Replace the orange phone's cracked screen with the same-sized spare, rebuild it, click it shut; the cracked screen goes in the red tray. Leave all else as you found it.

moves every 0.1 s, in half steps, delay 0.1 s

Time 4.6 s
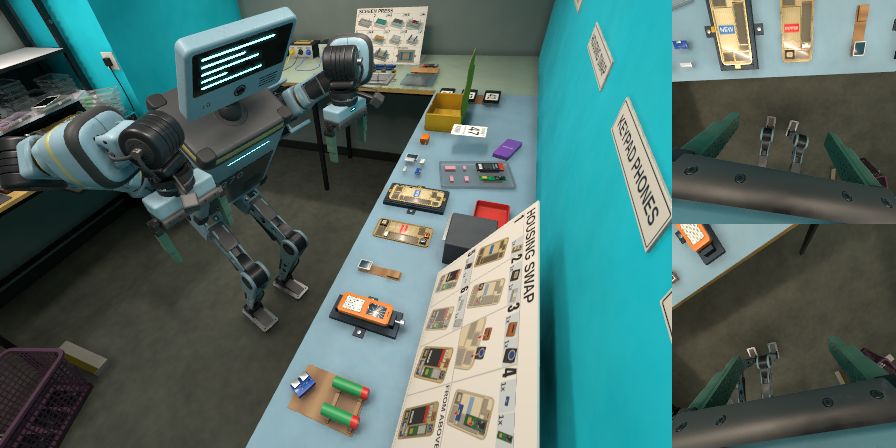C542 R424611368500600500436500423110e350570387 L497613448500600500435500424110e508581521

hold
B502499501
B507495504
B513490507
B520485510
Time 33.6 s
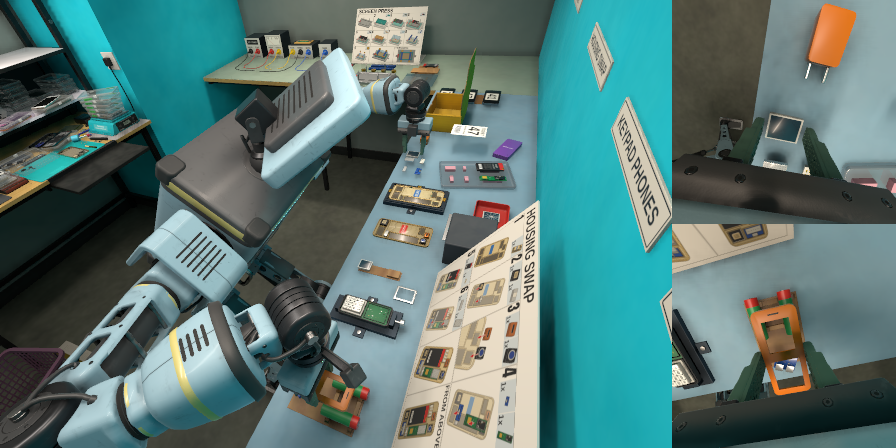C542 R477650312500600500459500409049e407601281 L555664523500600500590500457051e487625556

L500500500500572502500e502504496
L500500500500594502500
L500498500500602500500
L500500500500604500500
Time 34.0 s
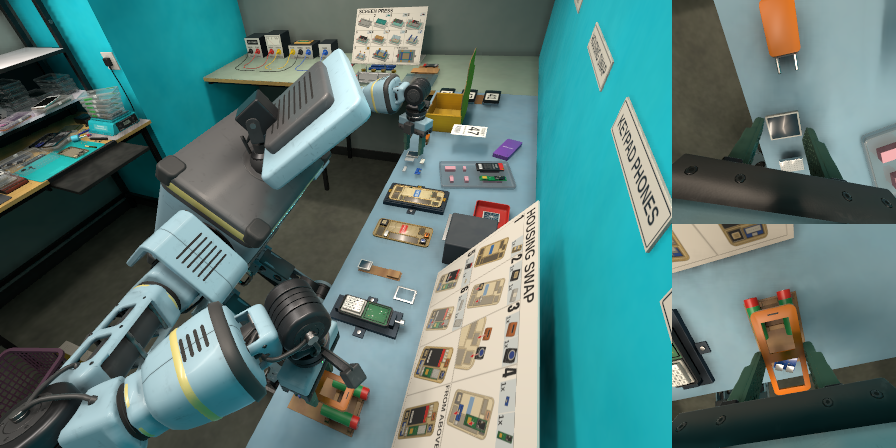C542 R477650312500600500459500409049e407601281 L555663523500600500550500413051e487625556

Re500498500 L500502500500602500500e502504500
L500500500500598502500
L500498500500582502500
L500500500500560500500
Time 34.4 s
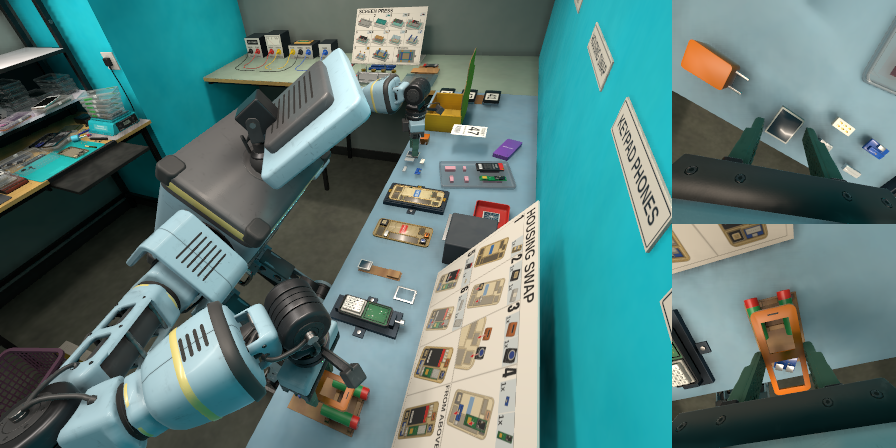C542 R477650312500600500459500409049e407601281 L555663523500600500486500401051e487625556

L500500500500532500500
hold
L500500500500502500500
hold
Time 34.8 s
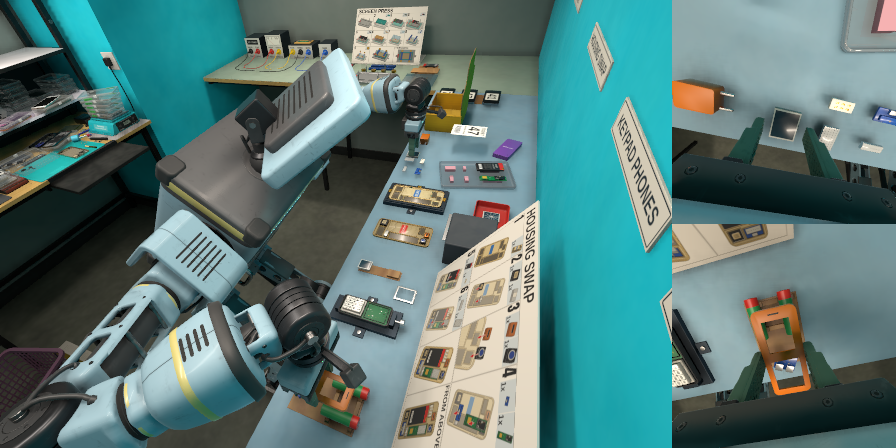C542 R477650312500600500459500409049e407601281 L555663523500600500459500409051e488625556

hold
L500508500
L500514498
L500516498
L500514500
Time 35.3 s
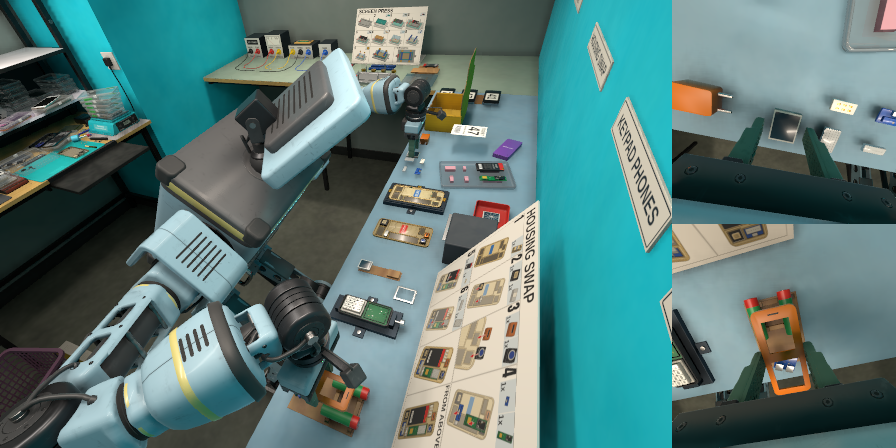C542 R477650312500600500459500409049e407601281 L555665523500600500458500409051e487625556

L500508500
hold
L500500500
L500500500500500500482
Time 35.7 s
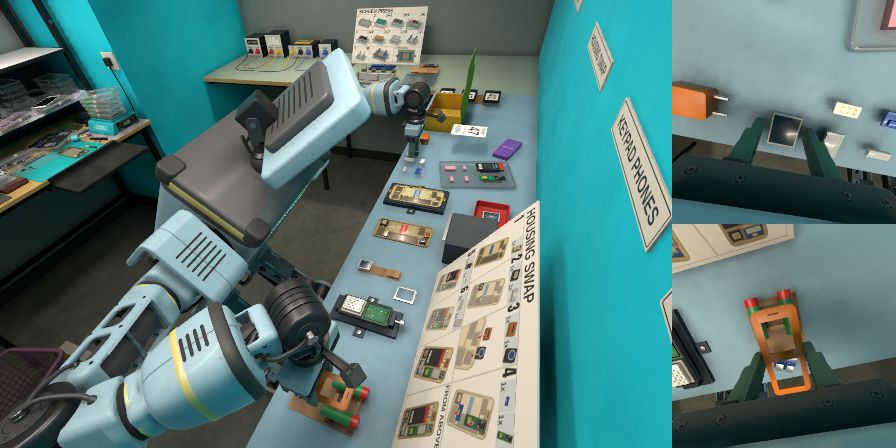C542 R477650312500600500459500409049e407601281 L555667523500600500458500409051e487625556

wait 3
L500500500500500500496
hold
hold
L500486500
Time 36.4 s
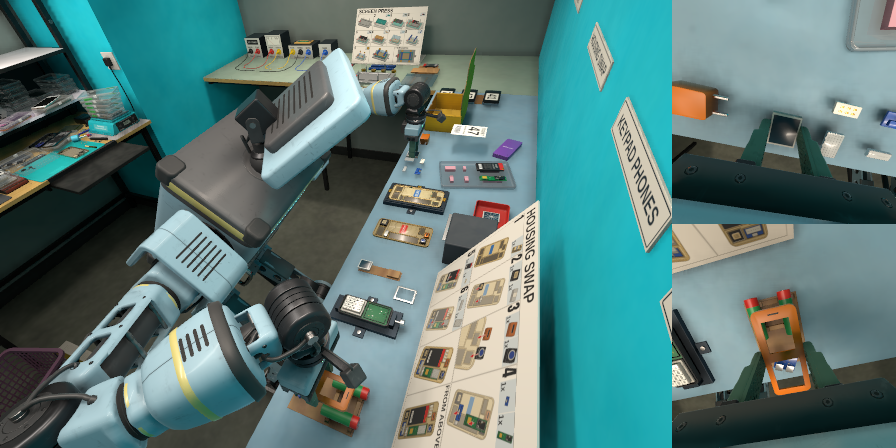C542 R477650312500600500459500409049e407601281 L555667523500600500458500409035e487625556

L500468496
L495446484
L489434465
L482450436
